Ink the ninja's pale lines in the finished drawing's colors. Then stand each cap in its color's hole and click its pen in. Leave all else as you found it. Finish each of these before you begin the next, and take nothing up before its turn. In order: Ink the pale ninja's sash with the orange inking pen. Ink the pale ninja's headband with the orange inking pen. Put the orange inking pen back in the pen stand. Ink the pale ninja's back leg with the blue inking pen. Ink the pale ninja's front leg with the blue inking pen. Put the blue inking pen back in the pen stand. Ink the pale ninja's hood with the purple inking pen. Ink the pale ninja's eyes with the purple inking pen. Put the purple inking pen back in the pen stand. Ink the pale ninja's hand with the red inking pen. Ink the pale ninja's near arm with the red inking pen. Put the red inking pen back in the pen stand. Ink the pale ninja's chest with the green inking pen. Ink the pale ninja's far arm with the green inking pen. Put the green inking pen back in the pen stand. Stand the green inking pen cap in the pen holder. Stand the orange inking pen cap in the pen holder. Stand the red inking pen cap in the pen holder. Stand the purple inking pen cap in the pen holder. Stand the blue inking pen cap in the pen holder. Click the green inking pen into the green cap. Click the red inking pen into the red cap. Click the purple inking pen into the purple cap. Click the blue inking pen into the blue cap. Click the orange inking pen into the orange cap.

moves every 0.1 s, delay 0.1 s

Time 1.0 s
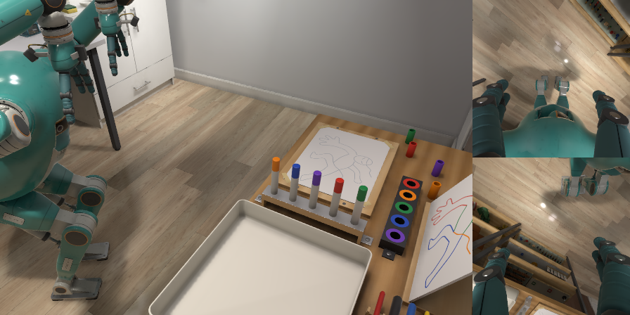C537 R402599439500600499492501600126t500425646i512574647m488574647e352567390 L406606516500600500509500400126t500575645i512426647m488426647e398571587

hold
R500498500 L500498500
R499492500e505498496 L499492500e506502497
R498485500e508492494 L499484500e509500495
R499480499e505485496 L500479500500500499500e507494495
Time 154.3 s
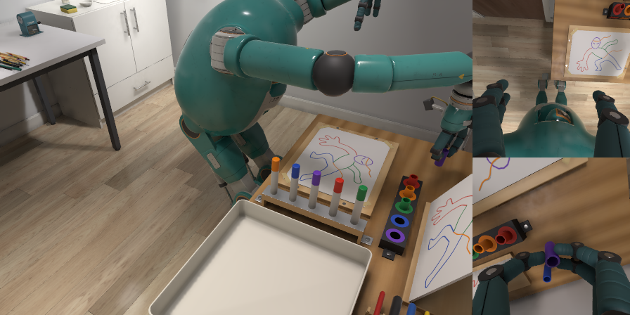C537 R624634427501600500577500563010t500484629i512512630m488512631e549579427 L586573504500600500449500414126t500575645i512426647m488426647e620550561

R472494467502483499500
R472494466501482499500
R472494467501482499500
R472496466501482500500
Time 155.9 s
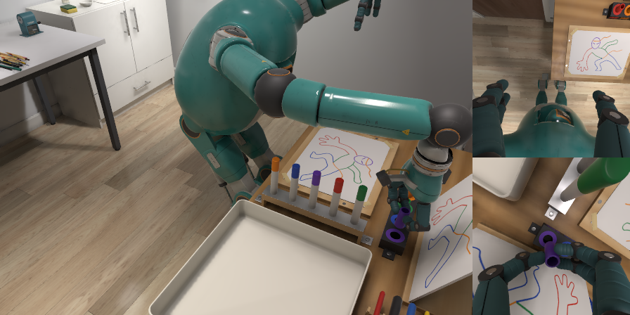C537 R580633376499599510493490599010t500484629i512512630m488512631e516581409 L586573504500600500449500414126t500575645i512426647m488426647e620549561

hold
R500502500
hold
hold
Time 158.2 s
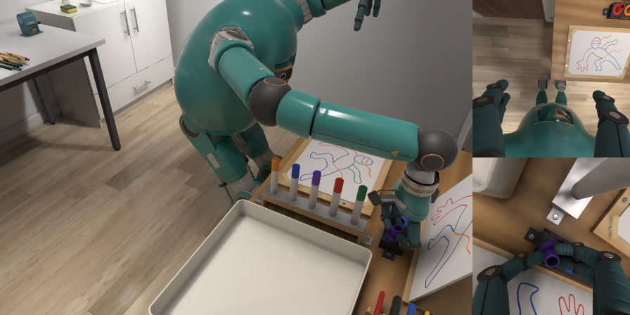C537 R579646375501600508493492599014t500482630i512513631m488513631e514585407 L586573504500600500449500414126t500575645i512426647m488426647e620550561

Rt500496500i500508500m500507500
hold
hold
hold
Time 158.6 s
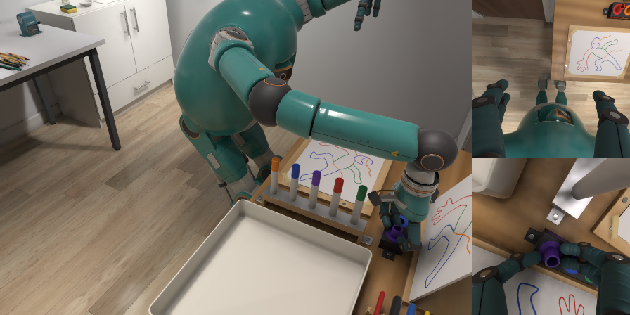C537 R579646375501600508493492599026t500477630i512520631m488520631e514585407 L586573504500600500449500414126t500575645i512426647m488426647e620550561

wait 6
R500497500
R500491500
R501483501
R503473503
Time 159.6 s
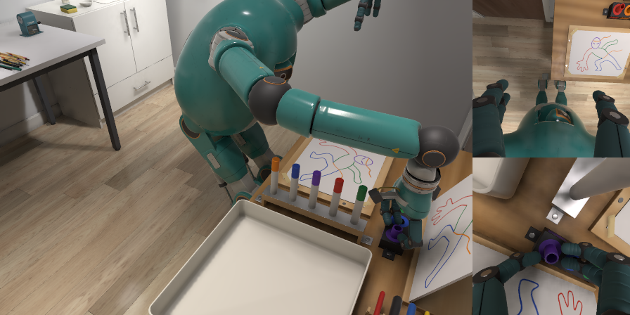C537 R579643375501600508493492599027t500477630i512522631m488521631e514584407 L586573504500600500449500414126t500575645i512426647m488426647e620550561

R510474514499498499500
R520484530497494498500
R528493541495491498500
R531496545495491498500e512495504
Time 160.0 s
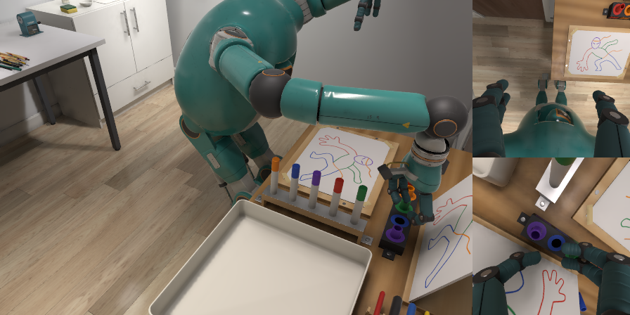C537 R585634384503600505487495599027t500477630i512522631m488521631e514581408 L586573504500600500449500414126t500575645i512426647m488426647e620550561

R531496546496492497500e515495505
R530496545496492497500e518495507
R532496544496491497500
R535497541495490496500
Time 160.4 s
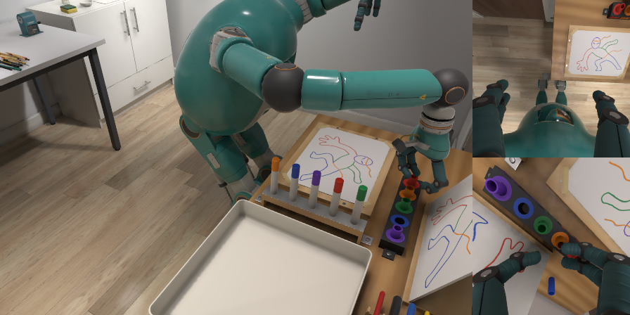C537 R600632404506600498474504597027t500477630i512522631m488521631e520579410 L586573504500600500449500414126t500575645i512426647m488426647e620550561

R539502530495490497500
R546502513496491496500
R547505499496492496500
R544506489497492496500
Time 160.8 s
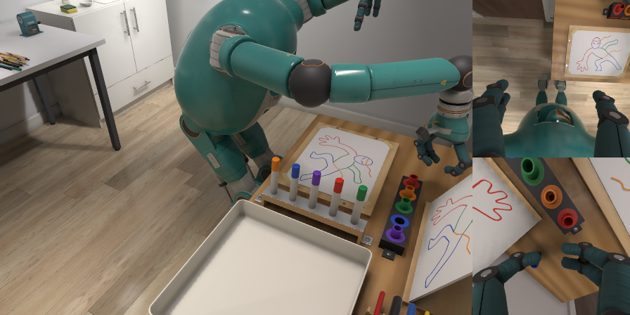C537 R616632413511599493462511592027t500477630i512522631m488521631e534580417 L586573504500600500449500414126t500575645i512426647m488426647e620549561

R535505487497494497500
R524504489497496498500
R515503492498497498500
R509502495
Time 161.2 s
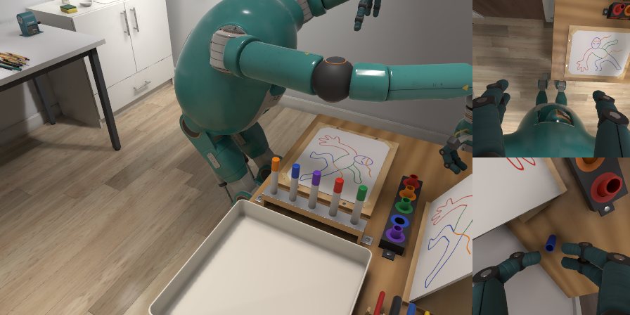C537 R632635409516598490454517587027t500477630i512522631m488521631e548583427 L586573504500600500449500414126t500575645i512426647m488426647e620549561

R505501497
R503500498
hold
R500500500500499500500
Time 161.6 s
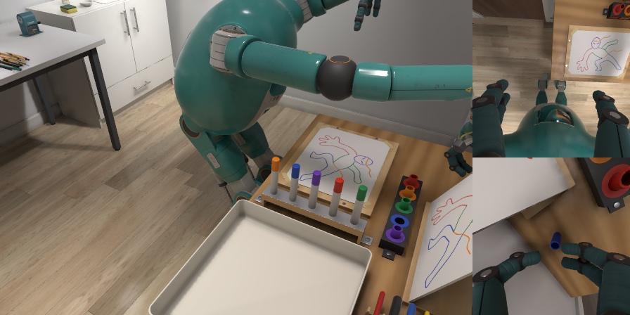C537 R634635408517598490453517587027t500477630i512522631m488521631e551583430 L586573504500600500449500414126t500575645i512426647m488426647e620549561

R500500500
hold
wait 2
R500504501
R500508501
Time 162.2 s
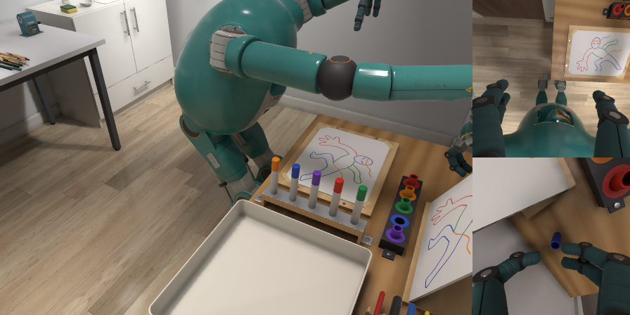C537 R634635408517598490453517586027t500477630i512522631m488521631e552583430 L586573504500600500449500414126t500575645i512426647m488426647e620549561

R501513501
R501517501
R501518501
R502517501t500505500i500495500m500495500
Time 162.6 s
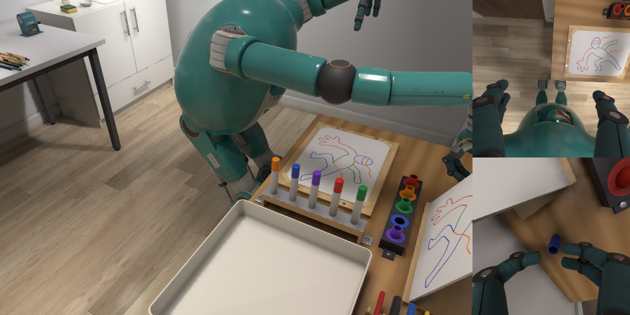C537 R634640408517598490453517586027t500477630i512522631m488521631e552586430 L586573504500600500449500414126t500575645i512426647m488426647e620549561

R501513501t500506500e501503500
R501509501i500495500m500495500
R500504500t500504500i500495500m500495500
Ri500495500m500495500
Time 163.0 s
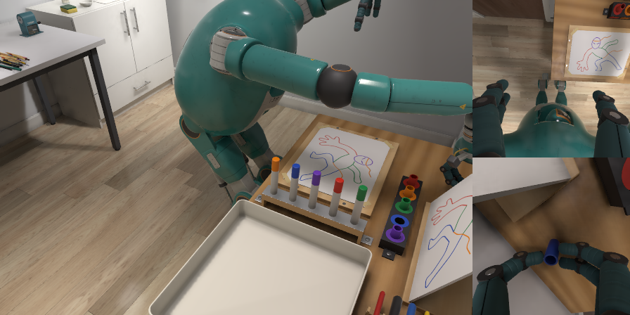C537 R635646408517598490453517586018t500482630i512517631m488517631e552588430 L587574504500600500449500414126t500575645i512426647m488426647e620550561

Rt500502500i500495500m500495500
Rt500503500i500495500m500495500
Rt500499499i500499499m500499499
Rt500501498i500498498m500499498
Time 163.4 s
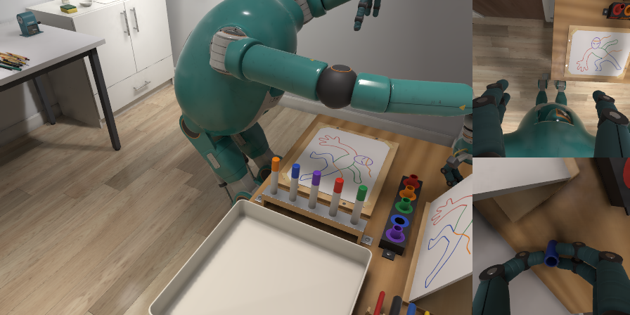C537 R635646408517598490453517586012t500484630i512514631m488513631e552589430 L586573504500600500449500414126t500575645i512426647m488426647e620550561

Rt500504497i500497498m500497498
Ri500497498
Rt500503499i500498499m500498499
Ri500497499m500497499
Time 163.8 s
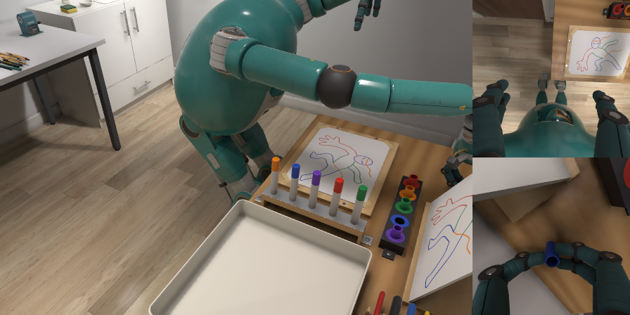C537 R635646408517598490453517586011t500484629i512513631m488513630e552589430 L586573504500600500449500414126t500575645i512426647m488426647e620550561

R500499500
R500495500
R499489499
R498479499
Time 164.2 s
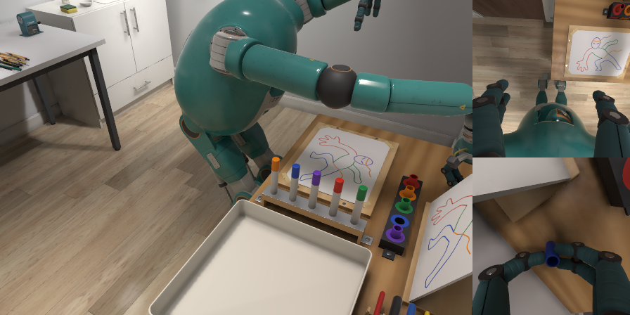C537 R635646408517598490453517586011t500485629i512513631m488512631e552588430 L586573504500600500449500414126t500575645i512426647m488426647e620550561

R495469500
R486464506501500501500
R475464510503500503500
R464469506504500504500
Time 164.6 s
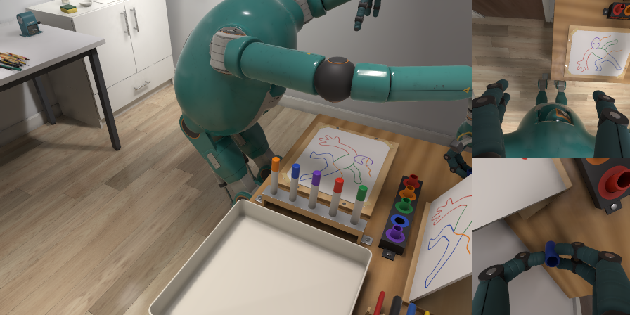C537 R632634409516598490453517586011t500485629i512513631m488512631e549582427 L587573504500600500449500414126t500575645i512426647m488426647e620550561

R457478499505500504500t500503499i500496498m500496498e466484475
R453488489506500505500
R452496482506500505500t500504499m500495498
R452501478505500505500
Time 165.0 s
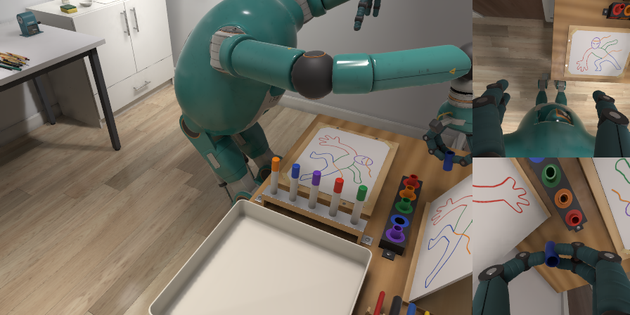C537 R617624410512599495452510587011t500485629i512512631m488512631e534576417 L586573504500600500449500414126t500575645i512426647m488426647e620549561

R454501476505500504500
R458504474505500504500t500503499m500496497
R462509470505499505500t500502499i500497498
R475515469505499504500
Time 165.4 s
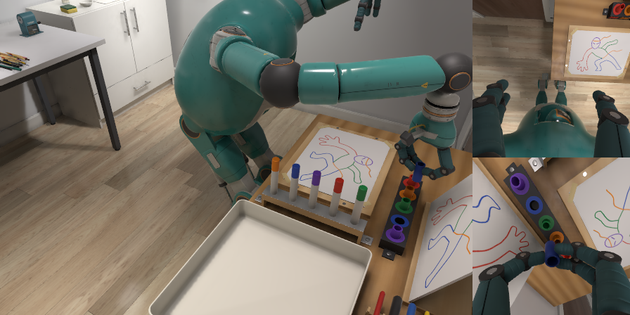C537 R593624399505600504452499588010t500485629i512512631m488512631e518577410 L586573504500600500449500414126t500575645i512426647m488426647e620550561

R487519470504500504500m500497498
R495517478502500503500
R499513486e507503501
R500509493500500500500e503499501
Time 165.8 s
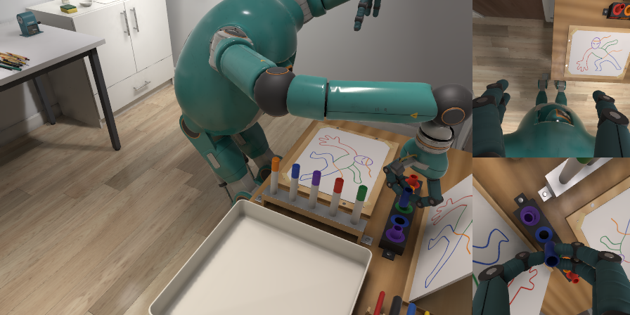C537 R586631387499599510451491587011t500484629i512512630m488512630e517580409 L587573504500600500449500414126t500575645i512426647m488426647e620549561

R500505498e501501500
R500502500
R500504500
hold
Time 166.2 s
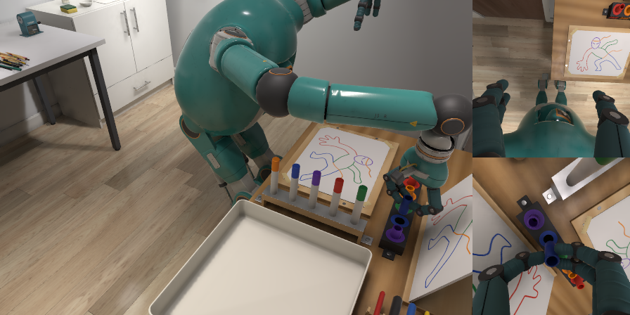C537 R585634386499599511451490587011t500484629i512512630m488512630e517581409 L586573504500600500449500414126t500575645i512426647m488426647e620550561

hold
hold
R500503500499500500500
R500507500498500500500
R500511500497500501500
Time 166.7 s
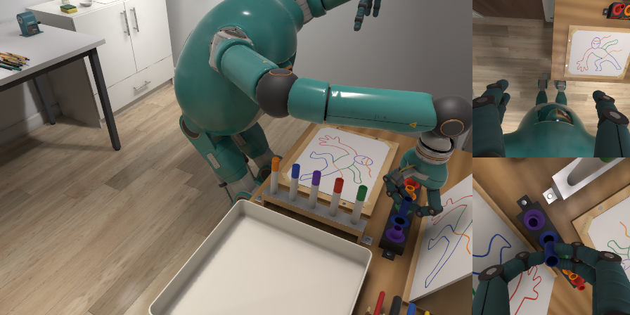C537 R586635386499599510451491587011t500484629i512512630m488512630e517581409 L586573504500600500449500414126t500575645i512426647m488426647e620550561

R500512500497500501500
R500511500498500500500
R500510500
R500511500
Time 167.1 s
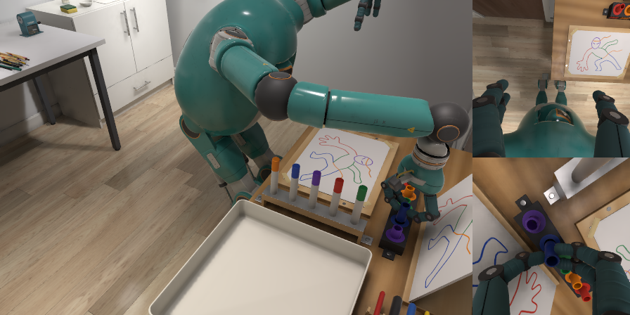C537 R586640385498600506451494587011t500484629i512512630m488512630e517583408 L586573504500600500449500414126t500575645i512426647m488426647e620550561

R500511500
R500510500
R500508500
R500505500
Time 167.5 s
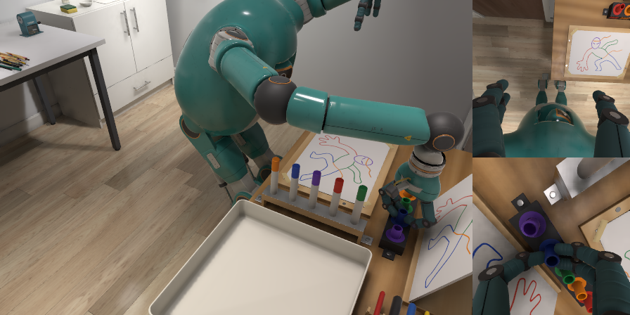C537 R586644385499600506451494587011t500484629i512512630m488512630e516585408 L586573504500600500449500414126t500575645i512426647m488426647e620550561

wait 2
R500500500i500498499
Rt500501500i500499500m500499500
Rt500499500i500501500m500501500
Rt500498500i500502500m500502500
Rt500496500i500504500m500504500
Rt500495500i500505500m500505500
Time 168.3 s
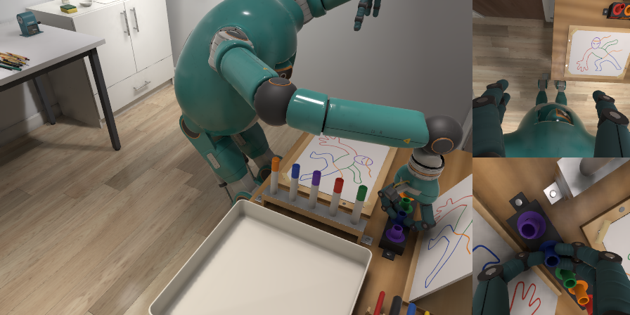C537 R586646385499600506451494587013t500483629i512513631m488513631e516585408 L586573504500600500449500414126t500575645i512426647m488426647e620550561

Rt500494500i500507500m500508500
Rt500497500i500506500m500506500
hold
hold
